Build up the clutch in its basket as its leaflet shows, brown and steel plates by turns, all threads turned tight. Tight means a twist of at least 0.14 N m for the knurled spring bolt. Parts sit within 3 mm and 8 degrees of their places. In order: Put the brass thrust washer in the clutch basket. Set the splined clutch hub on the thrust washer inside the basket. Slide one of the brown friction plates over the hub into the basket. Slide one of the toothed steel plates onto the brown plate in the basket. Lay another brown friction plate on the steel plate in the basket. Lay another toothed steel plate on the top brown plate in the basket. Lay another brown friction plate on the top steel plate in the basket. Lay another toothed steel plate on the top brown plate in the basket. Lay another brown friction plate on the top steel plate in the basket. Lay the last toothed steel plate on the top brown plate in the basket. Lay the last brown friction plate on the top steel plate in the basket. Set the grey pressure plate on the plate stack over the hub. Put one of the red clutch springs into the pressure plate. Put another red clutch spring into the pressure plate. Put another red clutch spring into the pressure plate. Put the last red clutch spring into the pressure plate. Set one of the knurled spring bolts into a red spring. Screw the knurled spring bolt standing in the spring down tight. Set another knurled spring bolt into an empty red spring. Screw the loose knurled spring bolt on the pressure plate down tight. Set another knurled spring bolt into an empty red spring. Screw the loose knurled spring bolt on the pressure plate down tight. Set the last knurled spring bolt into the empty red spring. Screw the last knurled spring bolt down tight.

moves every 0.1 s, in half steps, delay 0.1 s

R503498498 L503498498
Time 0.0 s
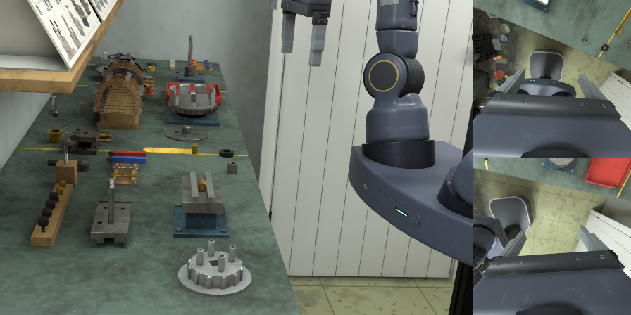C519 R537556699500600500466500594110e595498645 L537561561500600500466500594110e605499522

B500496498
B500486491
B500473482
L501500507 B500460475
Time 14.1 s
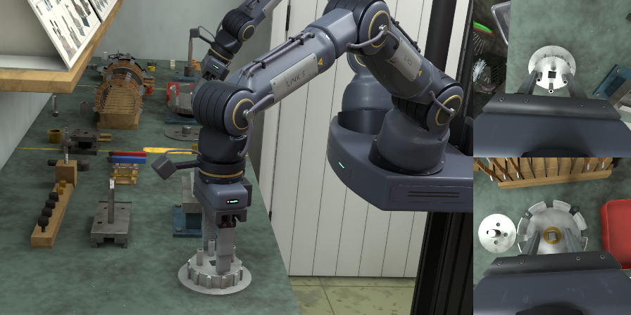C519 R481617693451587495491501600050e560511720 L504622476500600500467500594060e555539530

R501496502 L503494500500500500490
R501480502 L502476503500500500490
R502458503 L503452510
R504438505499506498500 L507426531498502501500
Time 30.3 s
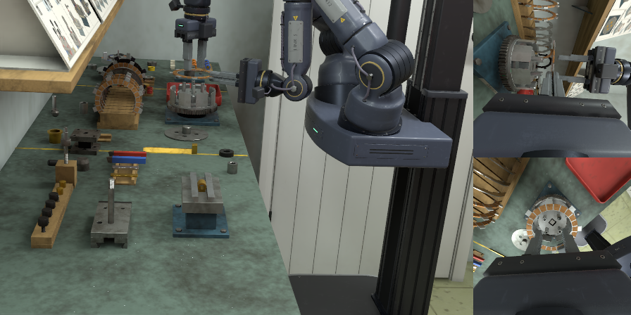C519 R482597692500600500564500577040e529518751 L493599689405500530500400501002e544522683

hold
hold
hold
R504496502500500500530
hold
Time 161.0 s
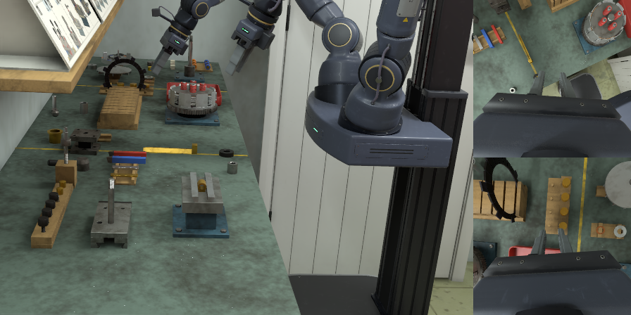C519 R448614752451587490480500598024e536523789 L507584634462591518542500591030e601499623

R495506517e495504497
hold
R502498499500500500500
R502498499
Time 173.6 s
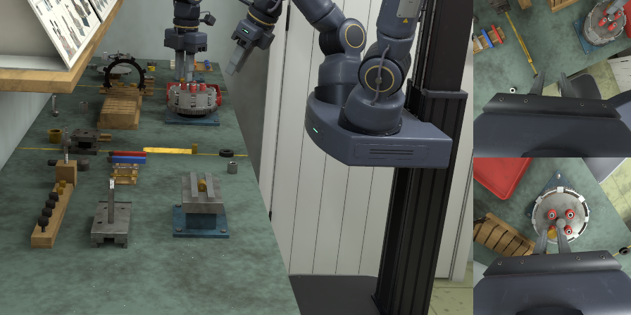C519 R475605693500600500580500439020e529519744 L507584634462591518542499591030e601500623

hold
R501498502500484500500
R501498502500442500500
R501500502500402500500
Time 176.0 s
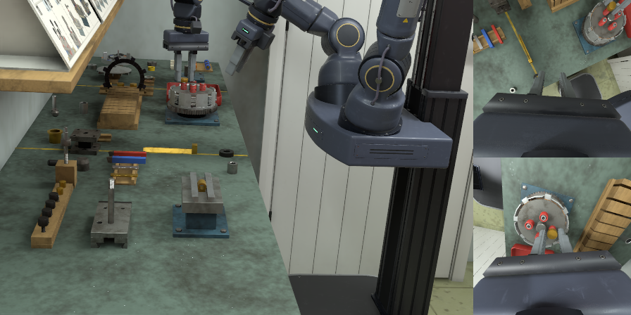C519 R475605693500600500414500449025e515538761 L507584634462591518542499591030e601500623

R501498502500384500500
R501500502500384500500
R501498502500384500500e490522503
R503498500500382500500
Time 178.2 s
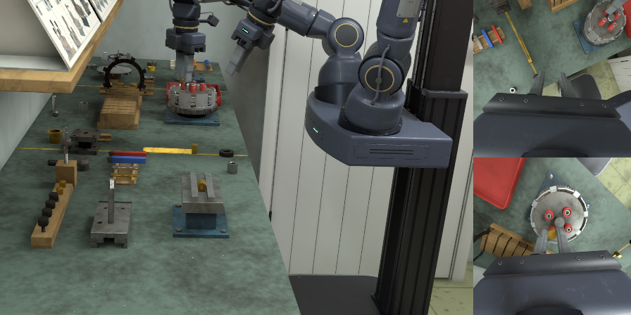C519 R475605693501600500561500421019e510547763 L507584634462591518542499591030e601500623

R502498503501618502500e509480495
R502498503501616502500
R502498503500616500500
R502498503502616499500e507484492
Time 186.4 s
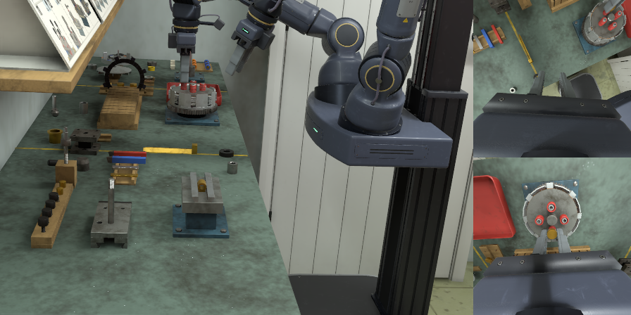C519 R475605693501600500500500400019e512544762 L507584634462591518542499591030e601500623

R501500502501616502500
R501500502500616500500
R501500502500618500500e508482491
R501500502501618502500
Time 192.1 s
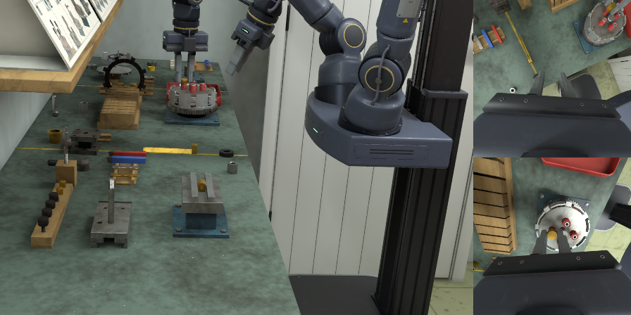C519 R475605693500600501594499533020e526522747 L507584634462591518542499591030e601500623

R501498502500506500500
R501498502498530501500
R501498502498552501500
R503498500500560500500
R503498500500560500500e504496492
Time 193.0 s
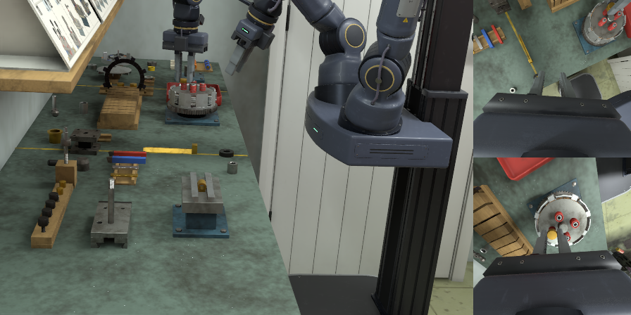C519 R475605693501600500595500470020e529520743 L507584634462591518542499591030e601499623

R501498502500544500500
R502498503498530501500
R501498502500516503500
hold
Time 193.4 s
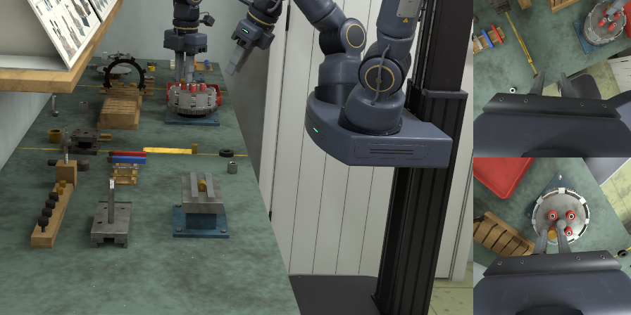C519 R475605693500600500580500440020e530518741 L507584634462591518542499591030e601499623

R501498502500500500500
hold
hold
R501498502500500500510
R501498502500500500505
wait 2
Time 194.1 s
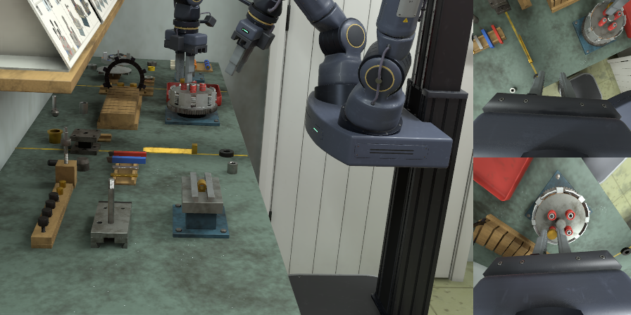C519 R475605693500600501579500438024e531518741 L507584634462591518542499591030e601499623

R502492503500498500500
R501474504500496500500
R496460514504486502500
R483462537509462505500
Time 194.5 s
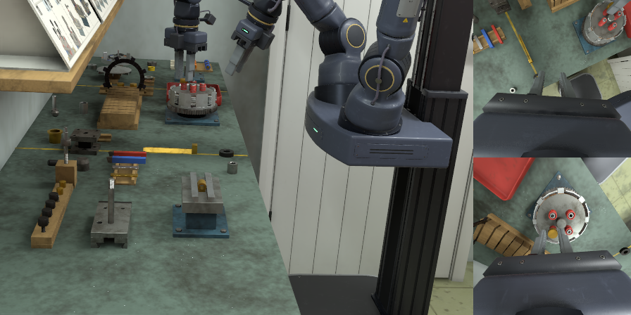C519 R475603693500600501580500439025e531518741 L507584634462591518542499591030e601499623

R471474557515440509500
R467488567517430509500
R468496572520426509500
R471506572519428511500
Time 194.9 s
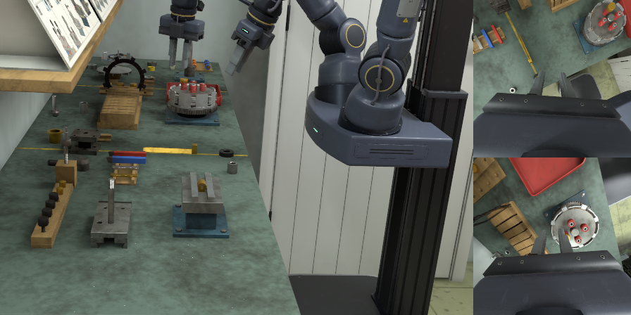C519 R470597704493599509596509475025e532516746 L507584634462591518542499591030e601499623

R473512572519428511500
R473518575519426511500
R475520574519426511500
R476522573519428511500
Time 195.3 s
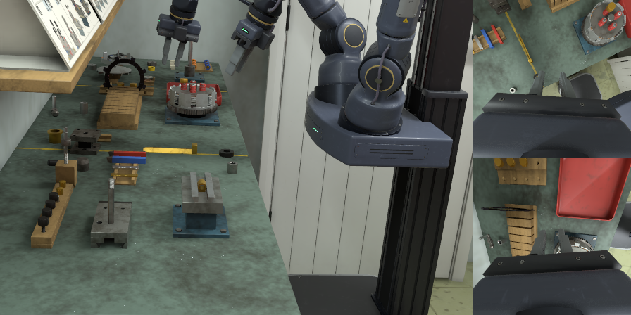C519 R463600719478596515594517530025e534514754 L507584634462591518542499591030e601499623

R475526574519426511500e507502556
R472526571517428509500
R467526570517430509500
R458528569519428511500
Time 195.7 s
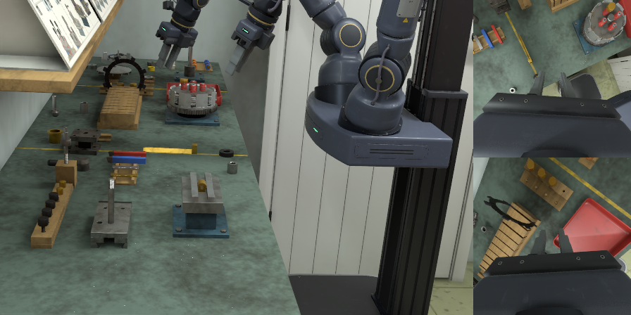C519 R457606735463592512562515577025e536514766 L507584634462591518542499591030e601500623

R450530568519430511500
R436532564517432509500
R431528555515442509500
R444522542512456508500
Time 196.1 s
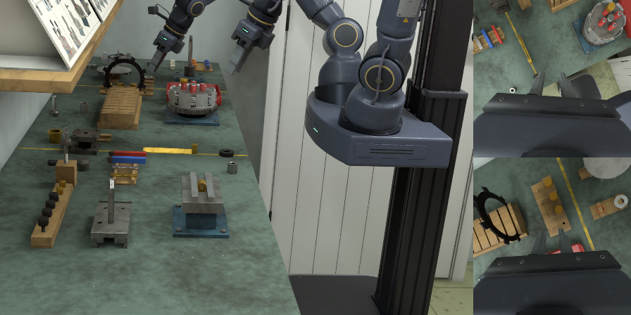C519 R445613749453588502515506599025e533520777 L507584634462591518542499591030e601500623

R463514527509470505500
R484504512504486502500
hold
hold
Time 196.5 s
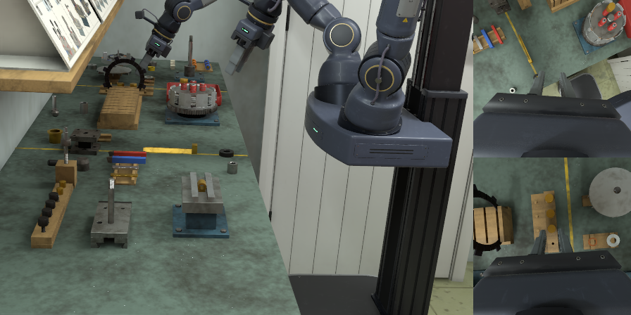C519 R436616756451587496491500600025e529528784 L507584634462591518542500591030e601500623

hold
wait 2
R502498496
hold
hold
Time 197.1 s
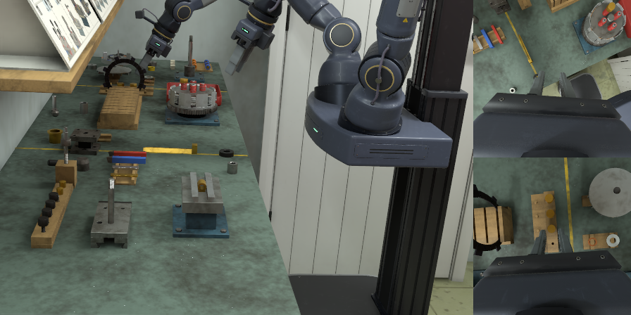C519 R436616756451587496491500600025e529527784 L507584634462591518542500591030e601500623

hold
R497510500500500500506
R489522499
R486528498
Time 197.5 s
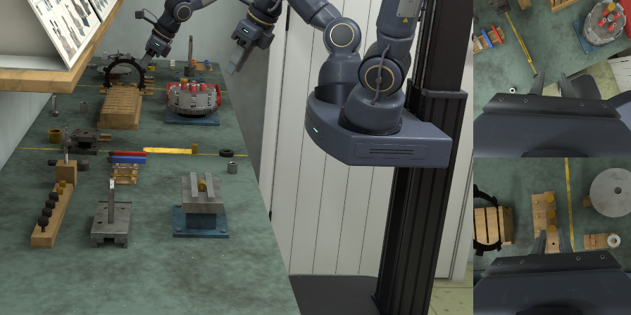C519 R436617755451587496491500600025e529528784 L507584634462591518542500591030e601500623

R486526498500498503500
R489524499
R490520500500500500500e484524502
R494512499
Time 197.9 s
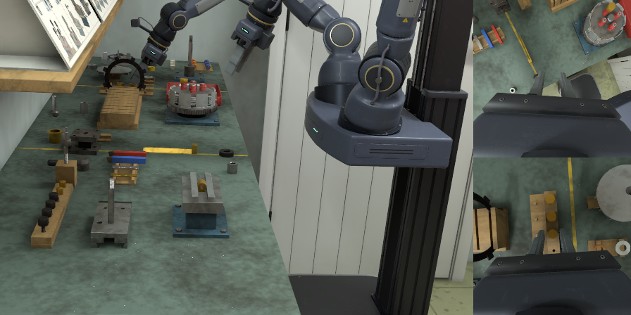C519 R433623755450586495490500600031e525532783 L507584634462591518542500591030e601500623

hold
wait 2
R502498499500500500470
hold
hold
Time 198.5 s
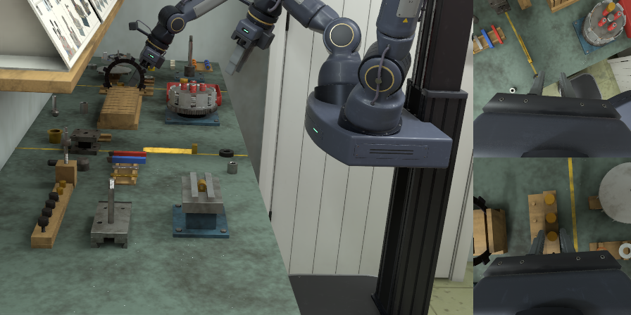C519 R432625755450587495491500600031e524534783 L507584634462591518542500591030e601500623

hold
hold
hold
R501490502
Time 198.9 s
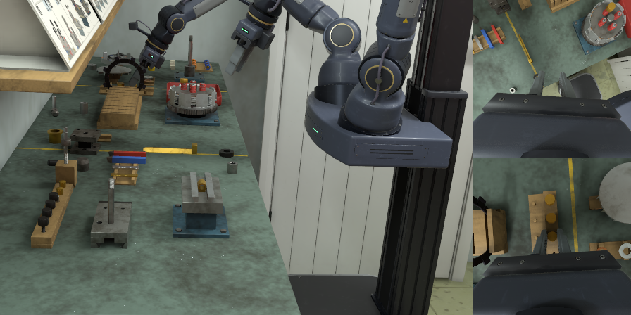C519 R432625755450587495491500600020e524534783 L507584634462591518542500591030e601500623

R501476502
R509462495500498500500
R523454487501494502500
R544448475501490502500
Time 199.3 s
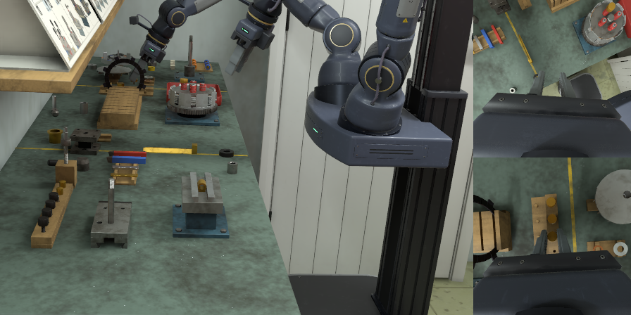C519 R433619754450587495490500599020e525532784 L507584634462591518542500591030e601500623

R562444463500484500500
R574442451499480498500
R574446446499478498500
R574450436500476500500
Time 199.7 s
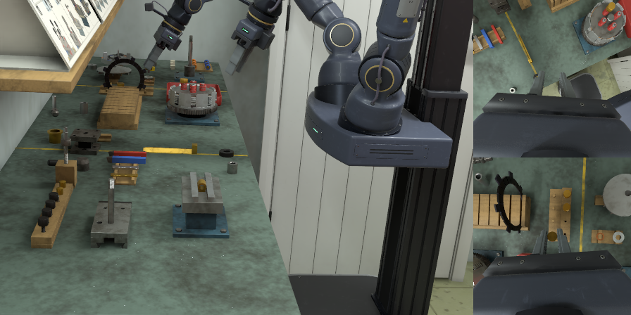C519 R446608745451586489477500597020e535522785 L507584634462591518542500591030e601500623

R569458429500474500500
R564462420500470500500
R559466414499470498500e514488499
R557470411499470498500e507494497
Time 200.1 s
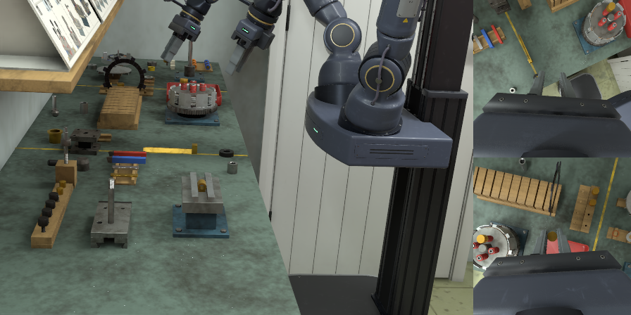C519 R460599730454586479458500591020e544515784 L507584634462591518542499591030e601500623

R558476410500468500500e501496492
R558482410500468500500
R561490410500470500500
R562504414500470500500
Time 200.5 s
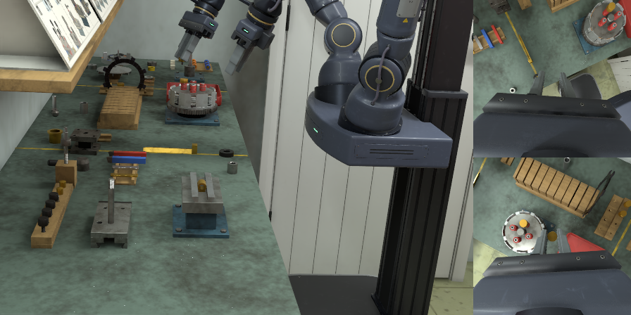C519 R473594710460587469438500579020e545513782 L507584634462591518542500591030e601500623

R563520422500474500500
R557528434499478498500
R542524453499484498500
R526516474500490500500
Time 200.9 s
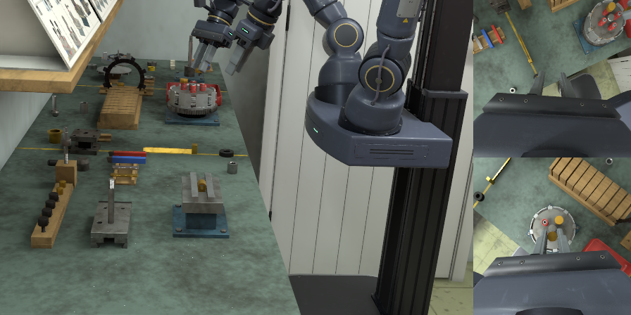C519 R485599694467587463425500566020e541513777 L507584634462591518542500591030e601500623

R511504491
hold
hold
hold
R501500502
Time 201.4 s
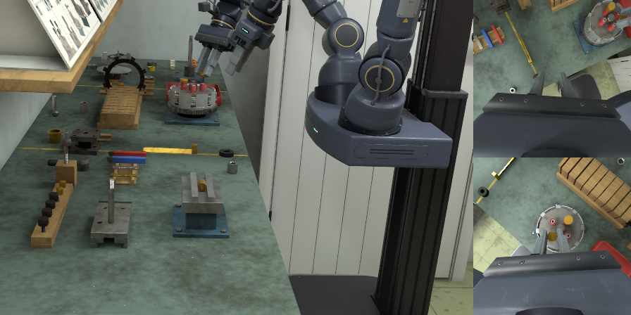C519 R487600692468587462423500564020e540513775 L507584634462591518542499591030e601500623

hold
R501506502498500501500
R500512503
R500514503497500500500
R501512502
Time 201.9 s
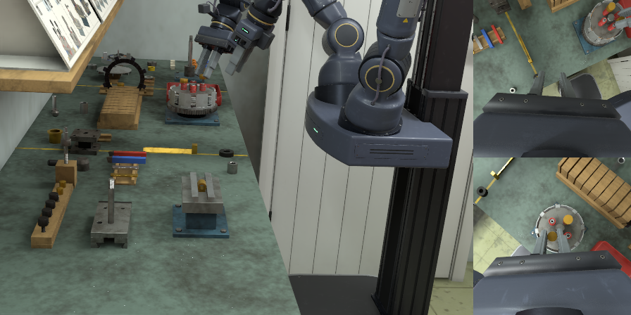C519 R487602692467586461423500564020e540514775 L507584634462591518542499591030e601500623

R501510502
R503508500
hold
hold
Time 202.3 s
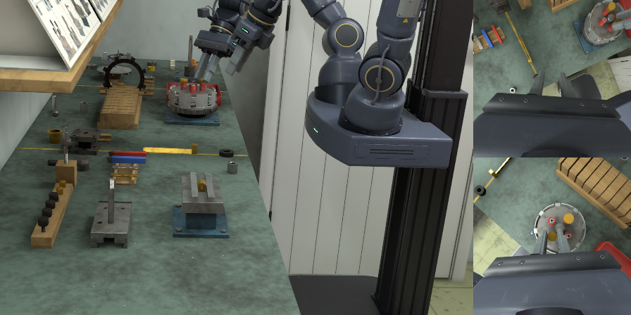C519 R487604692468586461423500564020e539514775 L507584634462591518542500591030e601500623

R501502502500500500510
R501502502500500500505
hold
hold
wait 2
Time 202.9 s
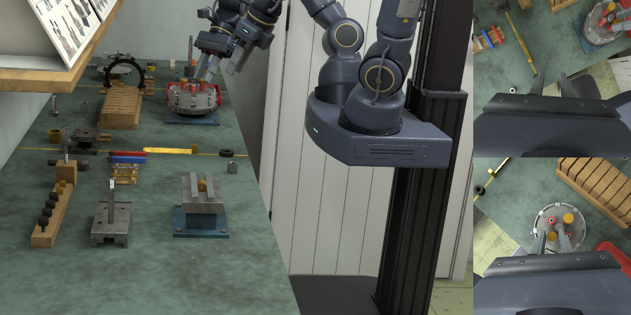C519 R487604693468586461423501564025e539515775 L507584634462591518542499591030e601500623

R503498500503496500500
R506498501509468495500
R506500501518438491500e446562538
R504500502522422490500
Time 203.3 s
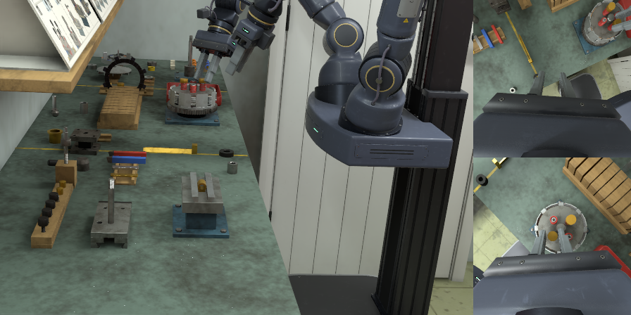C519 R487604692476589461414499551025e536517777 L507584634462591518542499591030e601500623

R504500502528410493500
R507500502532398498500
R507500502534392504500
R504500505533394509500e461532444
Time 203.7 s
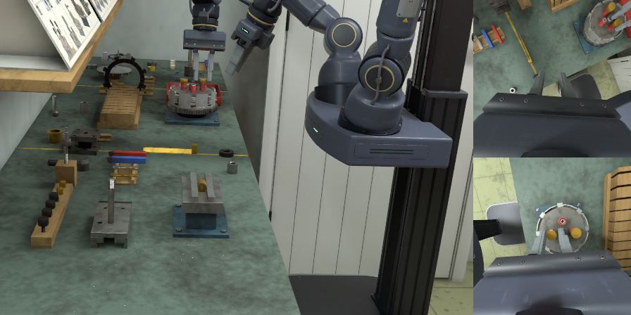C519 R488605693504597474401499483025e523531777 L507584634462591518542500591030e601500623

R502500506531396516500
R502498506525396518500
R502498503514394517500e488512482
R501498502506394511500
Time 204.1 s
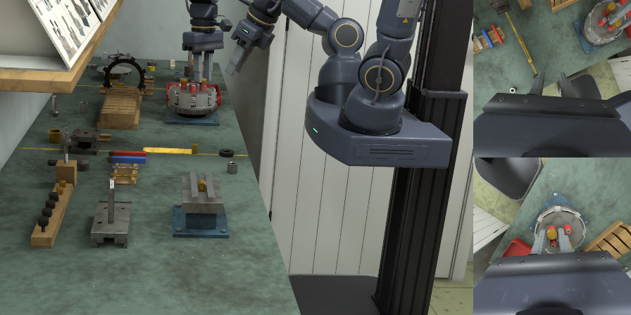C519 R488604694503600498442500418025e518535766 L507584634462591518542500591030e601500623

R500500503502396503500
R500500503500396500500
R501500502500394500500e486530508
R501498502498396501500
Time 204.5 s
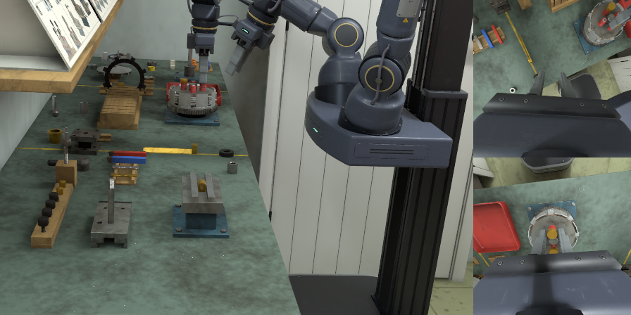C519 R488605694501600501517500401025e515539766 L507584634462591518542499591030e601499623

R503498500500394500500
R503498500500404500500
R501500502500426500500e493518503
R501500502500450500500
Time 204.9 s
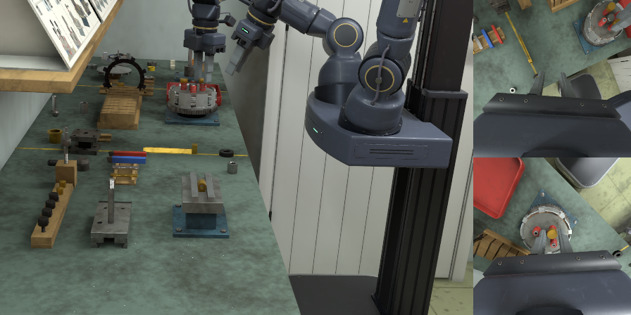C519 R488605694500600501579500439025e513544767 L507584634462591518542499591030e601500623

R501498502500476500500
R503498500
hold
hold
hold
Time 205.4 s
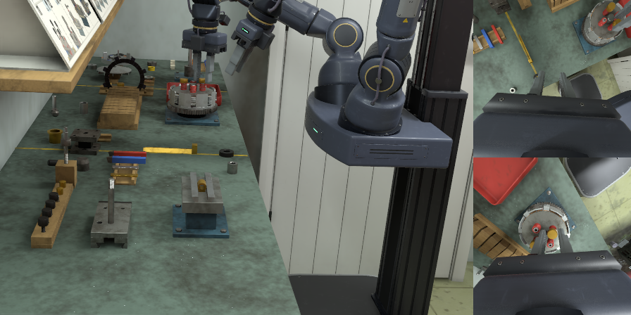C519 R488605694500600501588500452025e512545768 L507584634462591518542499591030e601500623

hold
R502498503
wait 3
R501500502500500500475
hold
hold
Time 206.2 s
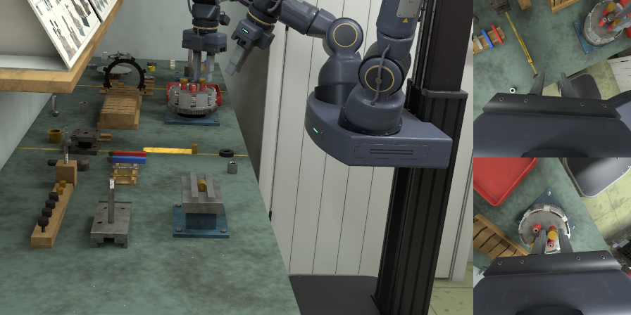C519 R488605694500600501588500452025e512545768 L507584634462591518542499591030e601500623

hold
hold
hold
R501498502500518500500
R500498500500564500500e503492498
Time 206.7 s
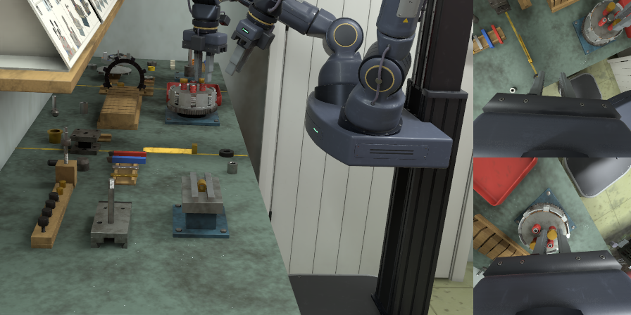C519 R488605694501600501588500452020e512545768 L507584634462591518542499591030e601500623

R500498500501602502500
R500498500501618502500
R500498500500620503500e512474496
R500498500500620503500
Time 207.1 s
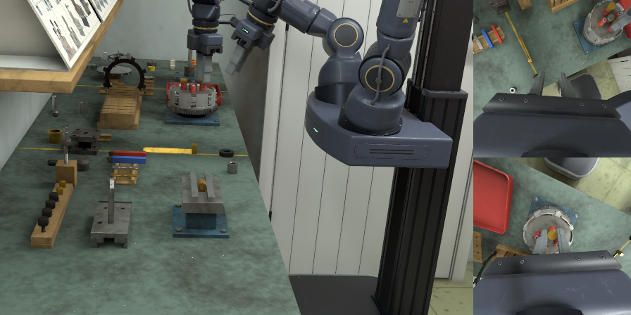C519 R488605694501600501543500409020e514541767 L507584634462591518542500591030e601500623

R498498501501620502500
R500498503501622502500e512474490
R500498503501618502500
R500498503501620502500
